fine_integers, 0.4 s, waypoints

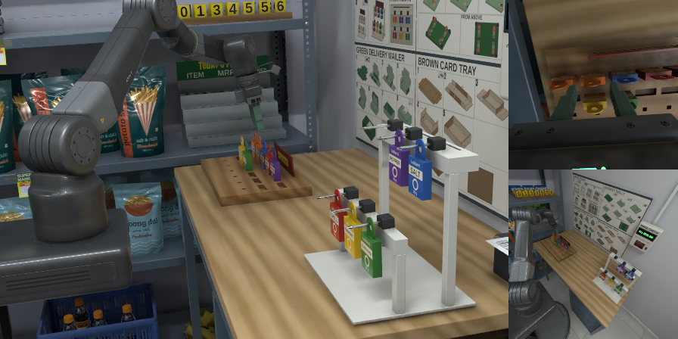R 569 522 142, 18 -1 -98, -1 -100 0, 48. Base. Camera 200 -1248 504, 19 95 -27, 98 -21 -6
56919,52245,14151,31235,-182,2771,4776,0,0,0

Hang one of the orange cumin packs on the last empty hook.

56807,52678,13351,31294,-148,2774,4776,3,-3,0
